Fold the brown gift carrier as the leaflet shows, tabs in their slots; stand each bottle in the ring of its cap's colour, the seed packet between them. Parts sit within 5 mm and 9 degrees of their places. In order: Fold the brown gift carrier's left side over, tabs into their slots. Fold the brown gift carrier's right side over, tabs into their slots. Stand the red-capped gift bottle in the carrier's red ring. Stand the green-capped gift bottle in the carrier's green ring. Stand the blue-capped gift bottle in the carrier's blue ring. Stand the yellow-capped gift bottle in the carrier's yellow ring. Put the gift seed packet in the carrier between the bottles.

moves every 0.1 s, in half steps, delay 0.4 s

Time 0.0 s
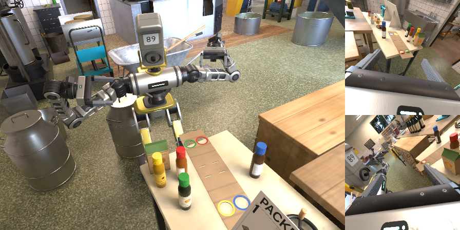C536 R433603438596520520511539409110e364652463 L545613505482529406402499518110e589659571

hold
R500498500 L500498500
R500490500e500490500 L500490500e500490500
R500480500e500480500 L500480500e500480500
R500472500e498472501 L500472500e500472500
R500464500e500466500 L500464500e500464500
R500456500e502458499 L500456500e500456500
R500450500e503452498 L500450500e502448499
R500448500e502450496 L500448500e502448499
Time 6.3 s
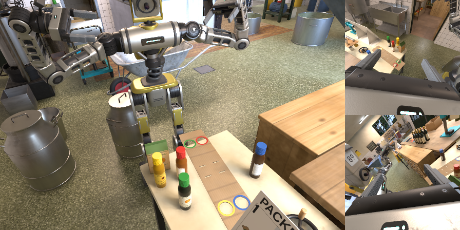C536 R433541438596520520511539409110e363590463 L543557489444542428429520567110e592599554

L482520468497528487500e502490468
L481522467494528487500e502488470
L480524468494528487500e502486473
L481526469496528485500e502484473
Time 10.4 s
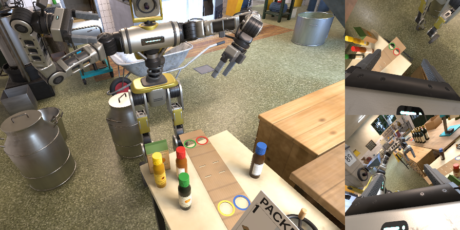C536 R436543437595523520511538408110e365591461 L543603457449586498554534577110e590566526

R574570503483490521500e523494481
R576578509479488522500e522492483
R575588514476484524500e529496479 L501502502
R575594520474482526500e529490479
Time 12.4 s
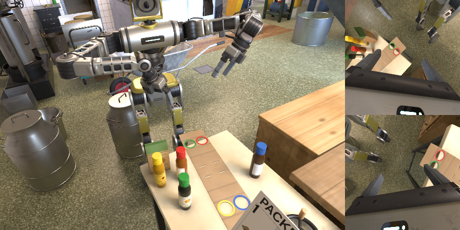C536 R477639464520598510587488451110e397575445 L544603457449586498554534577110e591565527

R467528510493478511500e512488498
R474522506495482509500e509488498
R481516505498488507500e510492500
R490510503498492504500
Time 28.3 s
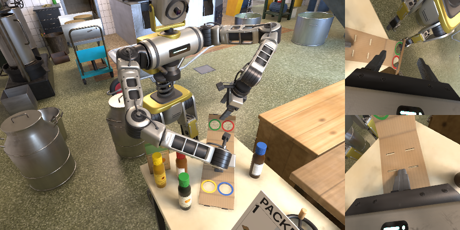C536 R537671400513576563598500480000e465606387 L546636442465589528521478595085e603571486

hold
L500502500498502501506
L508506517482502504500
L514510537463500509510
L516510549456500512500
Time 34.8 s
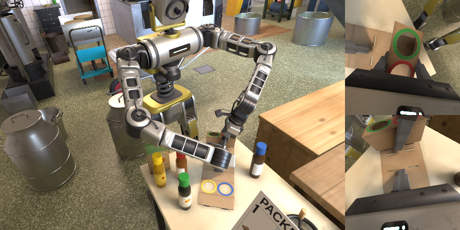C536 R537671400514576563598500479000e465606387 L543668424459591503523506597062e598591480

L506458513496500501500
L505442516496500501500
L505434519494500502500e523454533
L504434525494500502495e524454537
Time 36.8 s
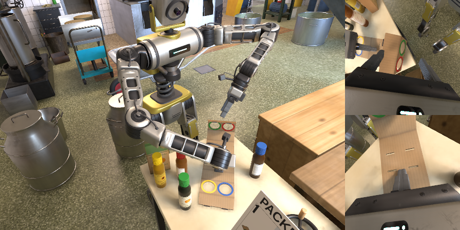C536 R537671400514576563598500479000e465606387 L548645444451583473521542588095e613581517

L493538462471500508500
L492536461472500507500e494534489
L490534462478500505496e493528478
L490524459504500499500
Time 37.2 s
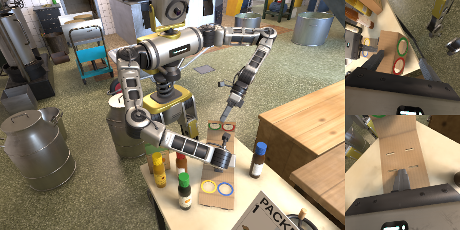C536 R537671400514576563598500479000e465606387 L547654440448574458519558579095e612589520

L491514456532500492497
L492512458551498487500
L494518469559498484497
L497518477560500483500
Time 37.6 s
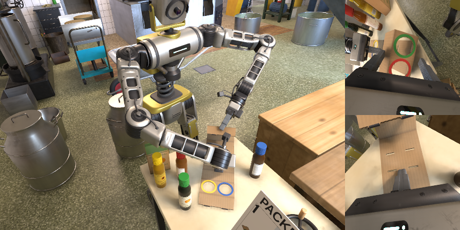C536 R537671400514576563598500479000e465606387 L544661431446567450518568571091e611594514

L498518481559500484497
L495518478556500486500
L494516477550500489497
L495512484534500491500
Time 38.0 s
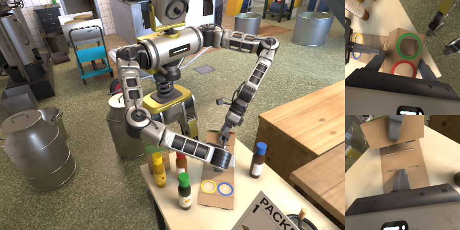C536 R537671400514576563598500479000e465606387 L543664424454587482523530593086e604590490

L497508492512500496497
L501504502491500502500
L505506509479500506497
L505506509478500505500
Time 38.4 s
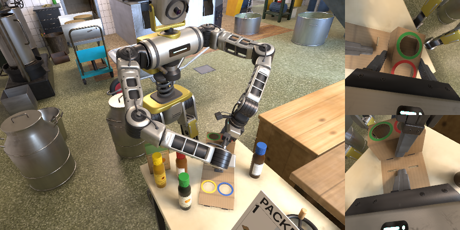C536 R537671400514576563598500479000e465606387 L542667420462591516524493597081e592591472

L503506508482500504497
L502504503490500503500
L501502502496500501497
hold
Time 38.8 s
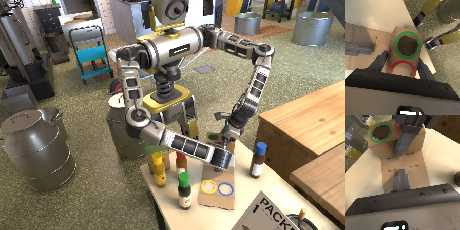C536 R537671400514576563598500479000e465606387 L542668422460591507524503597076e596591477

L500500497498500501497
hold
L500500497500500500497
hold
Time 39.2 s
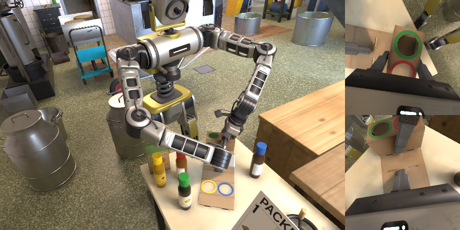C536 R537671400514576563598500479000e465606387 L542668423459591503524507597071e597591479

L499500496498500501497
hold
L501500494498500501497
hold
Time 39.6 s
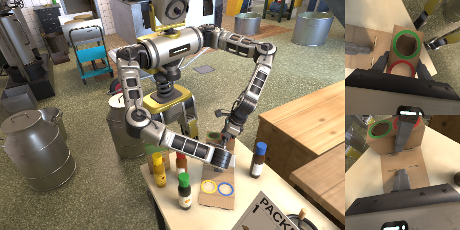C536 R537671400514576563598500479000e465606387 L543668423459591503524507597067e598591479

L499500493498500501497
hold
hold
L499508493498500501496
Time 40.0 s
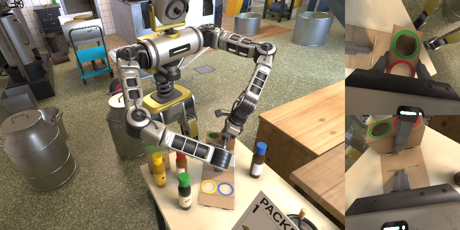C536 R537671400514576563598500479000e465606387 L543668423459591504524507597065e598591479

L499514493497500500508
hold
L499510493
hold
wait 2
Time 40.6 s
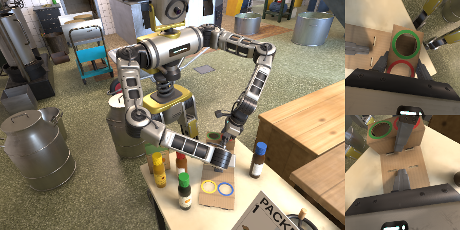C536 R537671400514576563598499479000e465606387 L543669423460591504524506597065e597592479

L499506493506498501506
L499506493513496497500
L499506493515496496500
L499506493513498497500
L498506494509498498500
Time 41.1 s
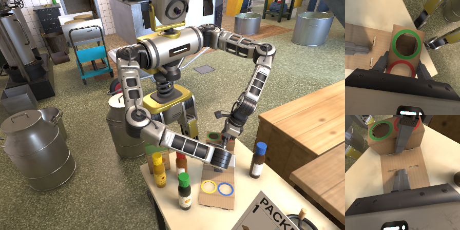C536 R537671400514576563598500479000e465606387 L543669423460591505524505597065e596592478

L498504494
hold
hold
R497482500 L498504494502500499490
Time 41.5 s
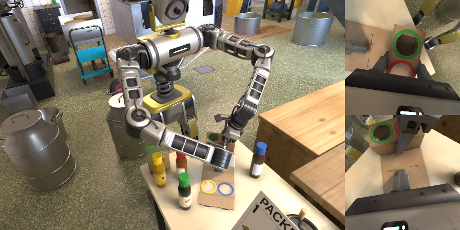C536 R537671400514576563598500479000e465606387 L543670423462591514522495597065e593592475

R497448492501500502540
R496414482500504503540
R495402478502510509540
R495404471506524518516
R491414463510536525500
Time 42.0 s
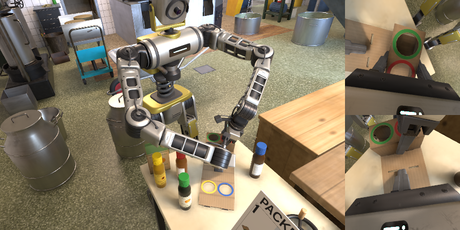C536 R537668399513576563598500480000e464603385 L542670422462591514522494597064e593592474

R490424459511544530500
R492432458510546533500
R493438459512546534500
R492440458512548534500 L501502502498500501500
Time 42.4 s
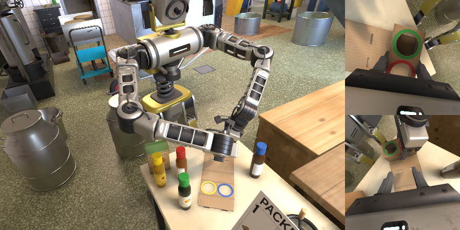C536 R535647394514576563594510467050e460593382 L542670422462591514522494597064e593592474

R490438459512548534500 L502496506484500502500e522486521
R490438459510546535500 L503490510469500506500
R492444458509546534500 L504488512462500510500
R493454459510546533500 L503488508460500511500
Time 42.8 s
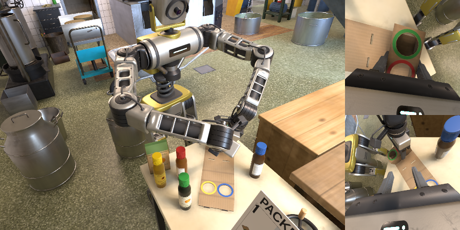C536 R534632385518575564571535439050e459586381 L542670422462591514522494597064e593592474

R490472459510546533500 L501488507462500510500
R492490461509542531500 L501488507462500510500
R493504462508538527500 L502490509462500510500
R492514468507534525500 L502492509463500509500
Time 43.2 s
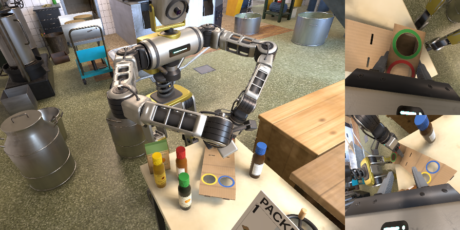C536 R532619375521575562533555423050e460579381 L543668424457590493522518596064e602590486

R496520482506524518500 L501494504478500505500
R500526500503514510497e497502500
R504534518
R507536528500502500494 L498500501500500500500
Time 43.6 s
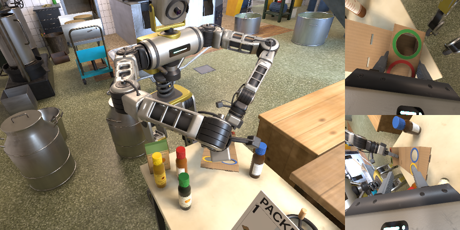C536 R530617366524576561495563423050e464577382 L543666426451581467520547586064e608593500

R506532526
R504522518500500500460
R502512509500500500460
R501504502500500500486 L502500499
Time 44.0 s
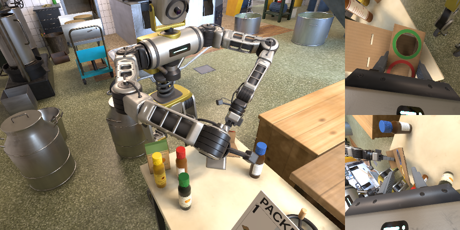C536 R530624368524576560483564425044e461579381 L543665426450578462519552583064e608593501

R500500500
hold
hold
R498512494490500503500 L500502497509500498500
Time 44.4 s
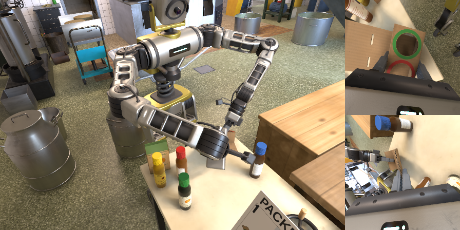C536 R531628371525576560483565426003e460580381 L543665426450578463519552583064e608593501

R497526487481500505500 L498506494519500495500
R496536482474500506500 L498508491528500493500
R498542484469500506500 L499508493532500492500
R497546487468500508500 L499510493534500491500
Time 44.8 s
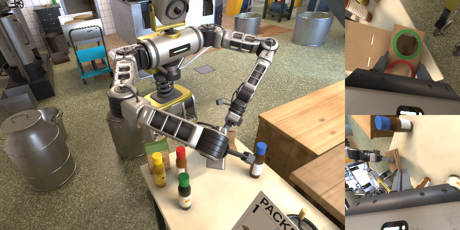C536 R531628371524576560483564425002e459580381 L543665426450579463519551584064e608593500

R498550491466500509500 L498512494537498491500
R499552496466500509500 L499512496537498491500
R499550498468500508500 L499510496534500491500
R500542503474500506500 L499510496528500493500
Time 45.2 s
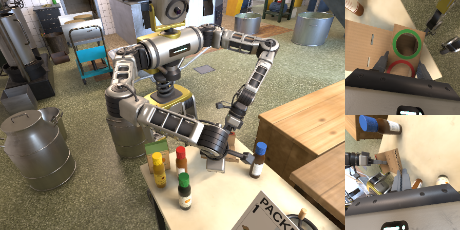C536 R530636368521588543480547414002e457579381 L543667424455587482522530593064e603591488

R501532504479498506500 L500508497523500494512
R502520503488498504500 L500504500513498497500
R501508502496500501500
hold
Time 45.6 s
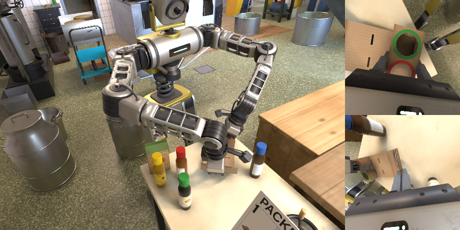C536 R530647367516597520478523405002e455579381 L543669423460591507523503597064e595591477

R498500501 L502496499497500500500
L500472500485502504500
L500448503472502510497
L502452506467500510500
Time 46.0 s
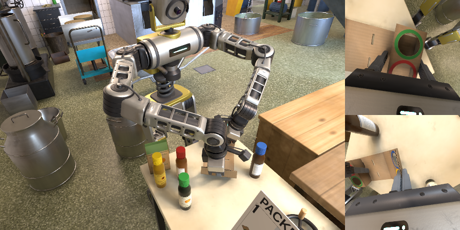C536 R530651367514598513478516404002e456579381 L543670423461591514522494597076e594592475

L502470506467500510492e537486553
Re503494500 L502486509460502514500
L503498513452502517492
L504504518447502519500
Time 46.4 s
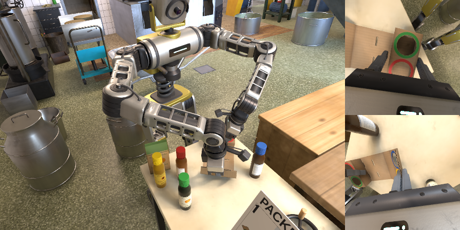C536 R530651368514598513478516404002e456579381 L543663423458591501523509597073e601588483

L504504518447502519500
L503506513460502514500
L501512504473500508500
L499520496487500506500
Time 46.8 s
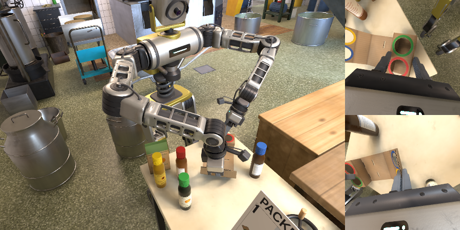C536 R530651368514598513478516404002e456578381 L543660426448581473521542588059e608592501

L499524493496500501497
L498516494
hold
hold
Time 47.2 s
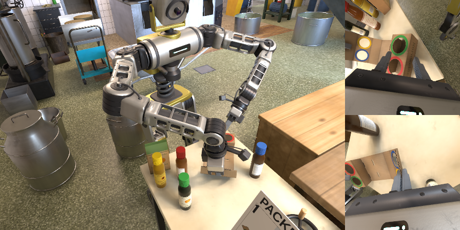C536 R530651368514598513478516404002e456578381 L544663428441566453516567573059e609599512

hold
hold
R507482525478500505500
R513464551456500509500
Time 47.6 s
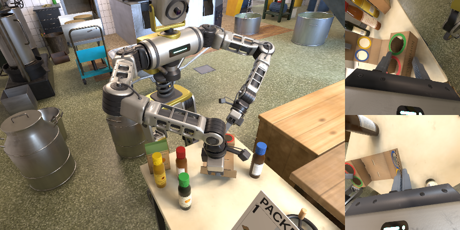C536 R530651368514598513478516404002e456578381 L544665427441565452517568572056e609600511

R516462569449498513500
R519472572449498513500
R518484575452500513500
R517492573453500512500
R513500551468500508500
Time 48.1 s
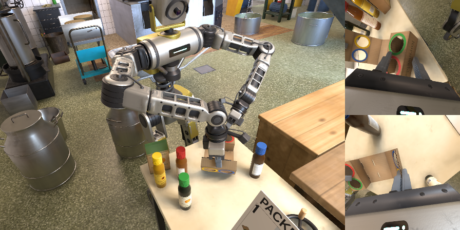C536 R532645377508599486478488403002e459569382 L544665427441565452517568572057e609600511

R507504525484498505500
R500506500488498504500
R497510487485500504500
R495518481484500505500
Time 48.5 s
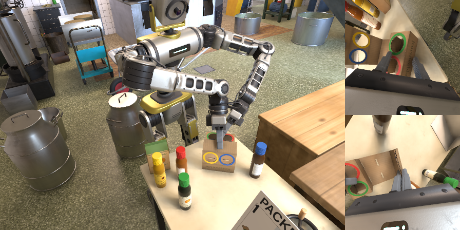C536 R535642391501589454480455413002e477562387 L544665427441565452516568572057e609600511

R495526481485500504500
R496536482485500504500 L500506500503500500500
R496538485485500504500
R498538491485500504500
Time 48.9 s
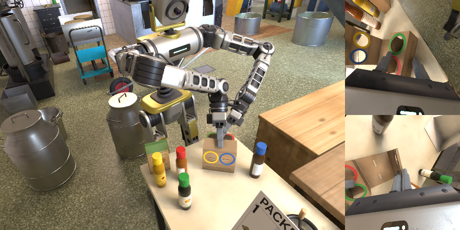C536 R535643389498583444481445419002e481562389 L544665427441565452516568572057e609600511

R498536494485500504500
R499530496490500503500
R498518494
R495504481497500502500
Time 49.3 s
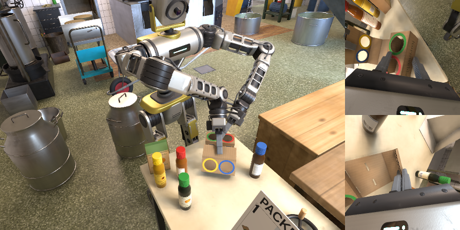C536 R534649387496575434483435426002e487567391 L544665427441565452516568572057e609601511

R491496463495500504500
R488496453494500502500e469510481
R487502449
R489512450494500502500e475522484
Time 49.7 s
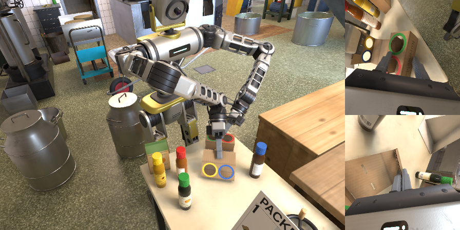C536 R534653385495571430484430430002e489570392 L544665427441565452516568572057e609601511

R488518453492500503500e479534486
R489526457494500502500
R490530462494500502500
R494524474494500502500
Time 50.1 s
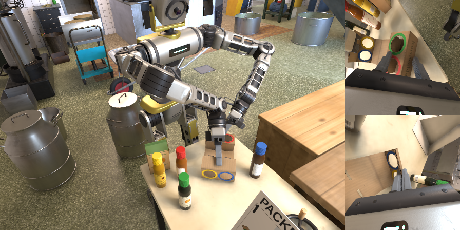C536 R532653375495569428485428433002e483572388 L544665427441565452516568572057e609600511

hold
R499502496
hold
R500500500500500500500 L500500500500500500500
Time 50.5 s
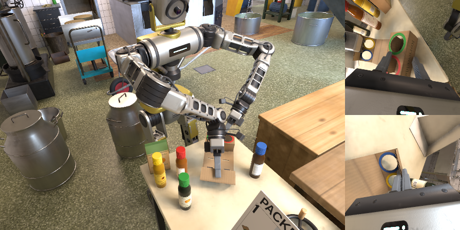C536 R530659367494566425485425435002e481578387 L544665427441565452516568572056e609600511

hold
hold
hold
hold
R499504498 L498504501503500500500
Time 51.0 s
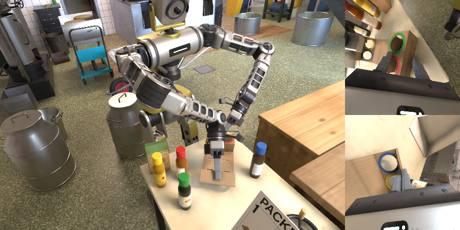C536 R530659367494566425485425435002e481578387 L544665426441564451516568571056e609600511

R498506497498502501500 L500508503504500499500
R498506497
R500500500501502502500
R502484509507500499500
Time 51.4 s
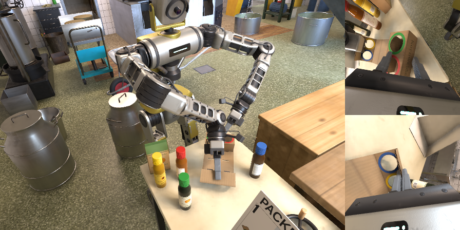C536 R530659367494566425486425435002e481578387 L544665427441565452516568572056e609600511

R505468519516500498500
R507464525519500498500
R508466529518500496500
R508470532518502496500
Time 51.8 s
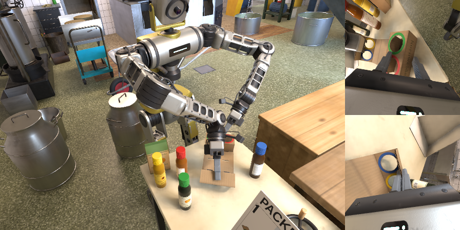C536 R530658368494567426485426434002e480577387 L544665427441565452516568572056e609600511

R508476532518500496538
R505486519512500498500
R502496506
hold
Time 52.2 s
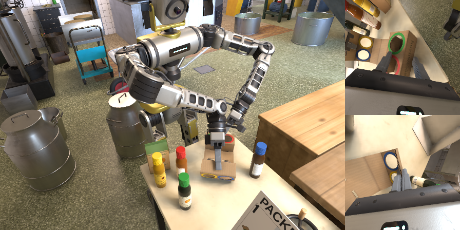C536 R531650374497577436483437424002e476571385 L544665427441565452516568572056e609600511

R501498502503500500526
R504480515513500497500
R506460523523500494512
R504456518528500493500
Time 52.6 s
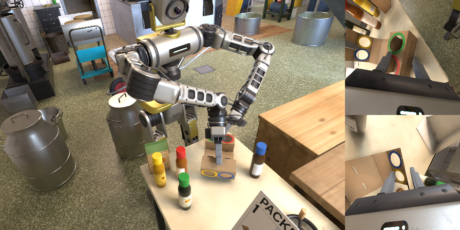C536 R532648377497580440482441421040e475570385 L544665427441565452516568572056e609600511

R502466503529500492506
R498474484535502493500
R493478472539500492500
R494484477528500493500
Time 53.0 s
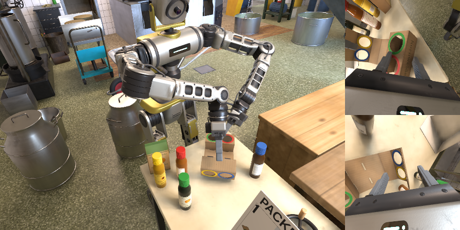C536 R533642381500588453481454413079e470567384 L544665427441565452516568572056e609600511

R498494488512500496500
hold
hold
hold
